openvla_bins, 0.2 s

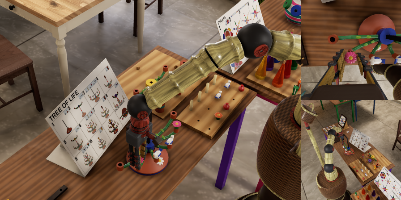R -40 221 1551, -2 72 70, 59 -55 59, 33. Base. Camera 1387, 4 -72 -69

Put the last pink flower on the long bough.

128 129 130 129 128 128 49 128 128 128
